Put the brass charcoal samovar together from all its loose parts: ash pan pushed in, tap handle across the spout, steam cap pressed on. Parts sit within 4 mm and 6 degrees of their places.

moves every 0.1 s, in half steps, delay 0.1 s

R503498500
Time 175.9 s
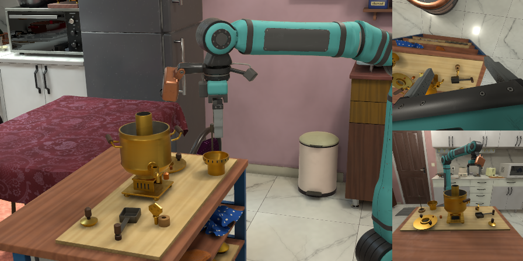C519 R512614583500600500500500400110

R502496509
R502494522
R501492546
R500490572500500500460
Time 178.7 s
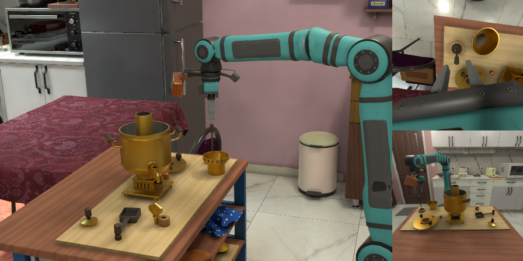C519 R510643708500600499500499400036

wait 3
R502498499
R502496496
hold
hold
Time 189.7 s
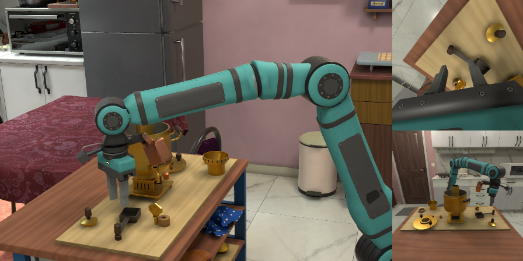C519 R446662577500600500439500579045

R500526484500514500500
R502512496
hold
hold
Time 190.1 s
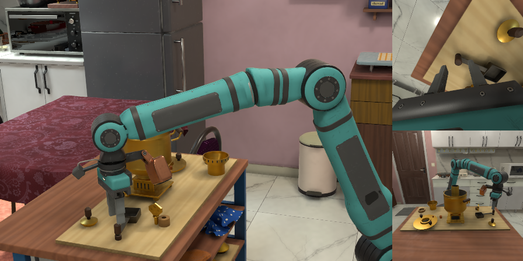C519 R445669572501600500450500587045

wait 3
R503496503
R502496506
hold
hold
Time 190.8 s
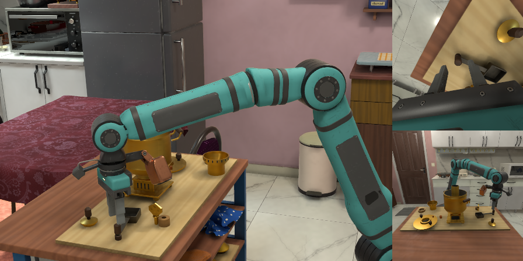C519 R445669573501600500450500586045

hold
R501504502
R501514502
R501528502498500501500
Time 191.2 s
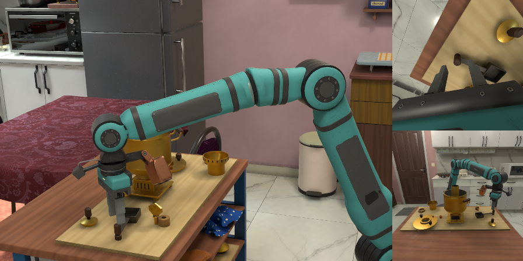C519 R445669573501600500450500586045

R501538502
R501536502
R501526502
R501512502
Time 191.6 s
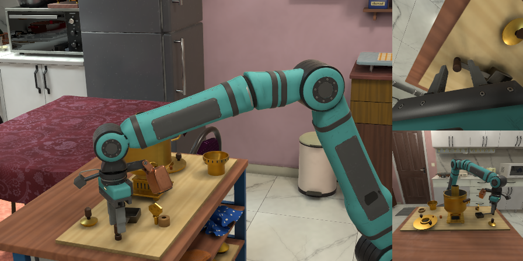C519 R445676573500600500450500586045

R501504502500500500460
R501500502500500500460
R501498502500500500460
hold
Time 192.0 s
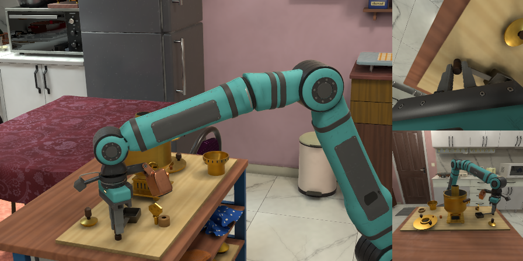C519 R445678573500600500450500586017

R504494502
R504484502500498500500
R504468502500494500500
R503438503500482500500
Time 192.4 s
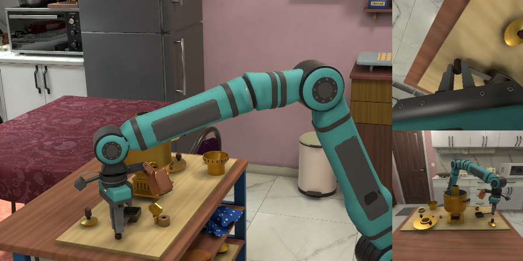C519 R445677573500600500449500586017

R508414506500468500500
R527402520500452500500
R552412538501438502500
R577436556501434502500
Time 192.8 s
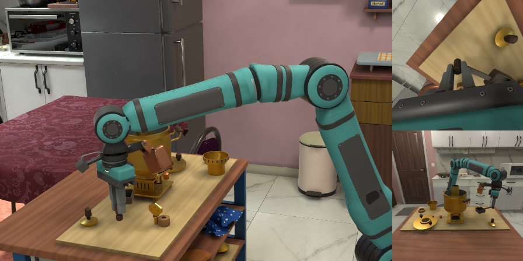C519 R448662575501600499431501572017

R594466567500434500500
R602492574502438499500
R604510575502438499500
R601526572503438500500
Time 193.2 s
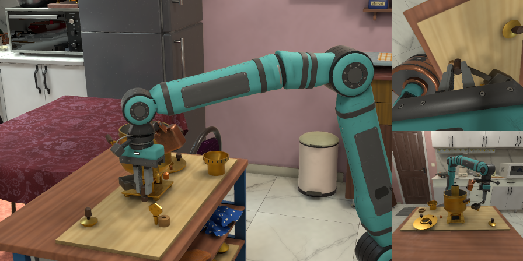C519 R465657587500600499407501537017

R597544568501438502500
R585562559501440502500
R572574552502446499500
R551572536502458499500
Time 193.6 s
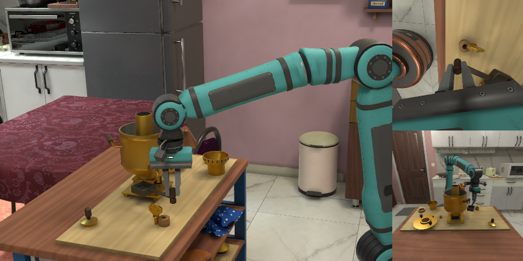C519 R482666599500600499400500498017

R533560524503474500500
R517538512501488502500
R508522504
hold
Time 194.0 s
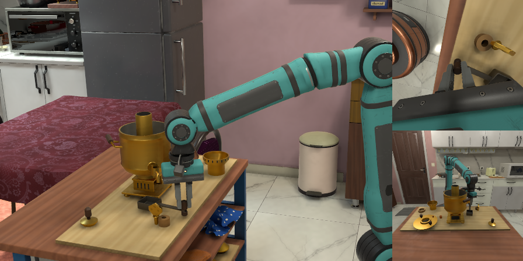C519 R488677603501600500402501482017

R502502499500500500527
hold
hold
hold
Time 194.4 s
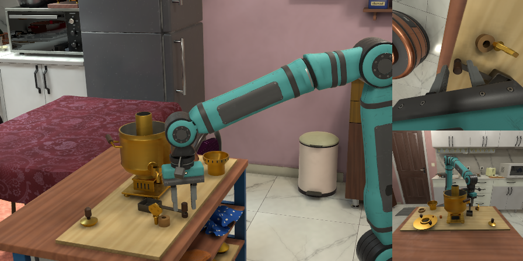C519 R488678603501600500402501482040

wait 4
R502498499
hold
hold
hold
R501498502507498502500
R501498502515496506500
R503498503532494510500
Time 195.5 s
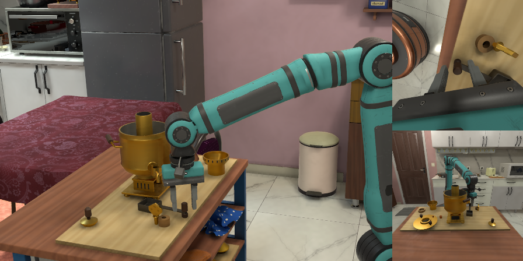C519 R488678603500600501402501482044

R501498504546492514500
R501496504559488518500
R499494506565486519500
R500492503566486521500
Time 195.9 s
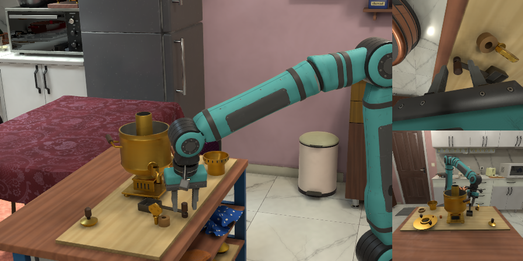C519 R488678604492596527403499477044

R500492503566488521500
R500490503563488520500
R501490504558488517500
R499494506544490513500
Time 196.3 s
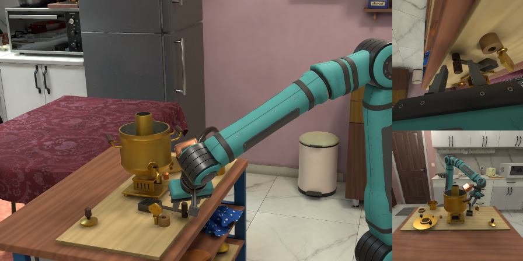C519 R488677604479578559405498469044

R498500504529494510500
hold
R500500503504498502460
R503498503500500500460
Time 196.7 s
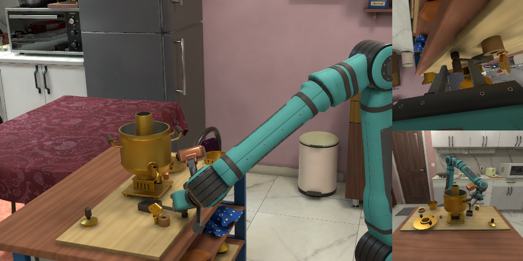C519 R487677604470558576407500463044

R503498503500500500465
hold
R501496502
R501486502
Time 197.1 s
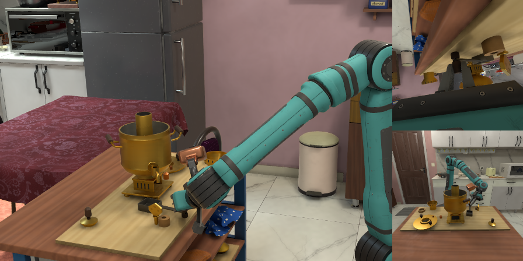C519 R487677605470558576407500463017

R507472502
R532458510501496502500
R561454520501492502500
R587464537501486502500
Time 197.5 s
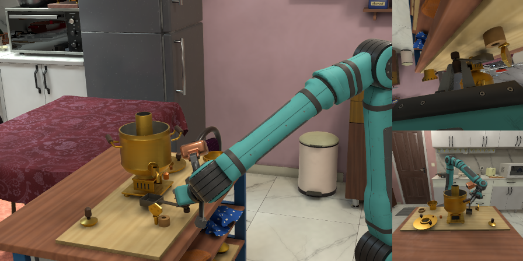C519 R490672605469557576408500462017

R597482555500484500500
R582496580500484500500
R554500600500484500500
R517502608500486500500
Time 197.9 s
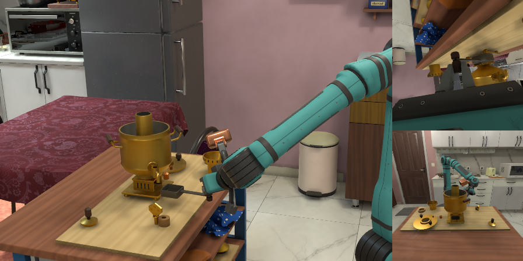C519 R505669614462557573411500454017

R492506600500488500500
R476508569501492502500
R475508539
R480502514
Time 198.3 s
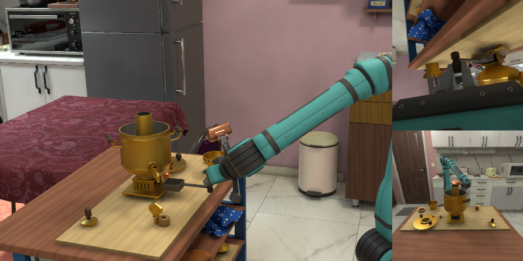C519 R505671633456558569416500446017

hold
hold
R503498500
hold
R500498500
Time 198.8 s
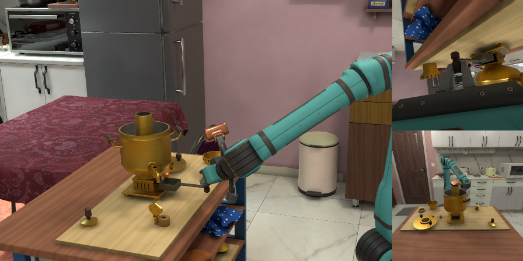C519 R503671634456557569416500446017

R490498503
R479498507
R466500512500502500500
R459500516
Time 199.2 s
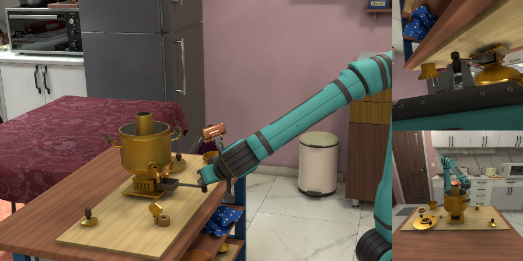C519 R500671635456557569416500446017

R453498518
R452500517
R454500517
R460502515
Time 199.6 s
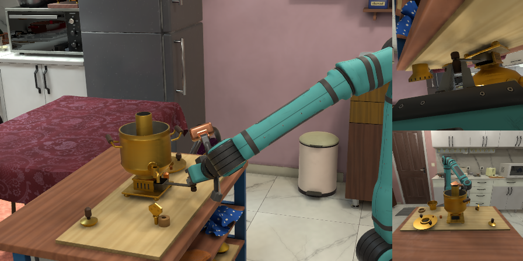C519 R493671637457558570415501447017

R472500510
R479498507
R485500507
R488500505
